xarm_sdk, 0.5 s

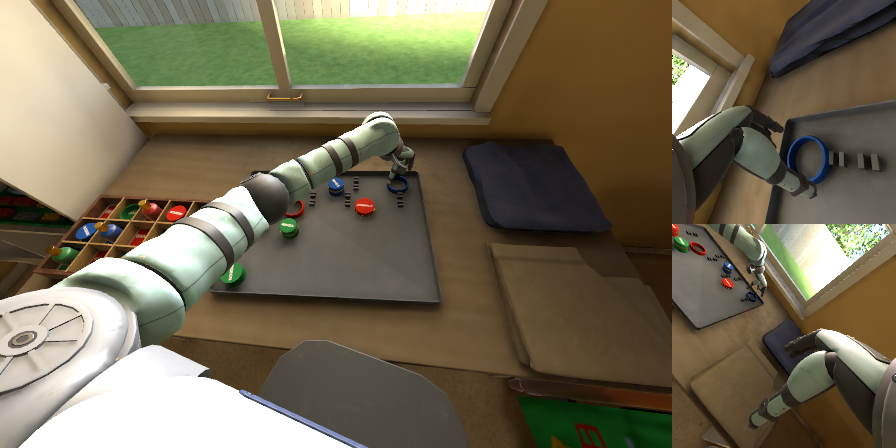R 298 -364 342, -1 0 -100, 92 39 -1, 81, tips 13 -10 103, 18 89 104, 3 90 105. L 676 29 57, 0 0 -100, -84 54 0, 53, tips 12 5 105, 13 -84 105, 5 -37 62. Camera 158 24 548, 51 22 -83, 32 -95 -6
right.set_servo_cartesian([298.0, -364.4, 341.5, -179.6, -0.1, 112.7])
right.set_gripper_position(850)
right.move_thumb(12.6, -10.4, 103.3)
right.move_index(17.8, 89.0, 104.3)
right.move_middle(3.4, 89.6, 105.3)
left.set_servo_cartesian([676.4, 29.4, 56.8, 179.9, -0.1, -122.4])
left.set_gripper_position(560)
left.move_thumb(12.5, 5.3, 104.5)
left.move_index(12.5, -83.8, 105.5)
left.move_middle(5.1, -36.9, 61.8)

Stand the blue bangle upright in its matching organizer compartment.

right.set_servo_cartesian([298.1, -364.5, 341.5, -179.6, -0.1, 112.7])
left.set_servo_cartesian([678.2, 28.7, 28.6, 179.9, -0.1, -122.4])
left.set_gripper_position(558)
left.move_thumb(12.6, 5.4, 104.5)
left.move_index(12.6, -83.8, 105.6)
left.move_middle(5.1, -36.9, 61.9)
